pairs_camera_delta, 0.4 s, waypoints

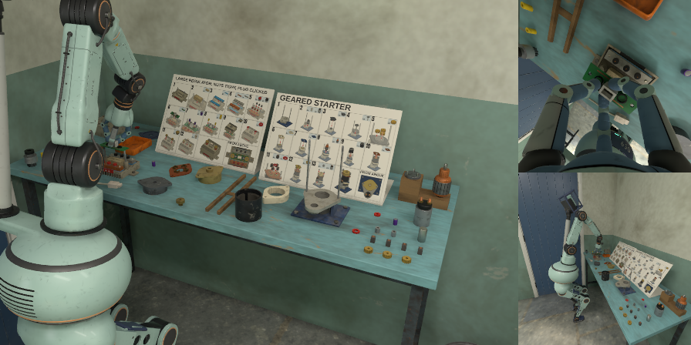R -500 -107 1735, -38 74 55, 82 55 -18, 15, tips 0 -16 147, 14 7 147, -14 6 146. Base. Camera 783, 1 -90 -44

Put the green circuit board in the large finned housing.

position x=-1 y=+19 z=+9 rotation rx=-0.1 ry=+0.0 rz=+0.0 grip=-14 thumb thumb_x=+0 thumb_y=+0 thumb_z=+1 index index_x=-7 index_y=+0 index_z=-2 middle middle_x=+6 middle_y=+2 middle_z=-2
